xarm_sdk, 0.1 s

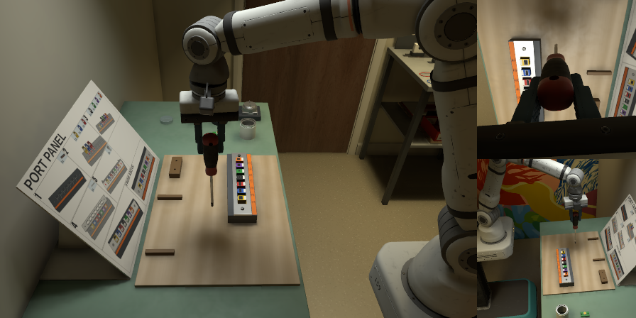R 543 -209 239, 0 0 -100, 100 7 0, 31. Base. Camera 529 409 674, -6 -80 -60, -100 5 3
arm.set_servo_cartesian([543.4, -208.9, 238.9, -179.8, 0.0, 94.0])
arm.set_gripper_position(241)
base.move(0.0, 0.0, 0.0)

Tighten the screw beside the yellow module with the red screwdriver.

arm.set_servo_cartesian([493.9, -215.3, 244.7, -179.8, 0.0, 108.5])
arm.set_gripper_position(204)
base.move(0.1, 0.0, 0.0)
